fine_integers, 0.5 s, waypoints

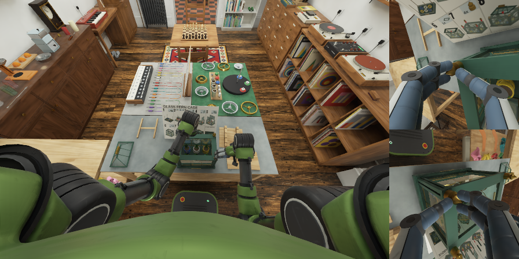R 365 -127 224, -4 62 -79, -7 78 62, 5, tips 0 -11 144, 12 13 146, -12 10 145. L 512 117 224, 22 58 -79, -27 -74 -62, 5, tips 0 11 144, 12 -11 146, -12 -13 146. Base. Camera 99 1 986, 51 3 -86, 5 -100 0
36467,-12734,22391,1231,-29520,-10232,531,0,-1078,14421,1151,1321,14602,-1152,1005,14537,51158,11740,22395,-24476,4339,-1593,536,0,1073,14433,1152,-1078,14611,-1152,-1267,14609,0,0,0

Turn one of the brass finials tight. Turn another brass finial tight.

35304,-12111,22401,-17853,-28354,-9777,0,0,-790,14333,1152,1002,14493,-1152,846,14460,50607,12702,22289,-19077,17411,-5950,0,0,507,14241,1151,-527,14380,-1151,-628,14402,5,10,1
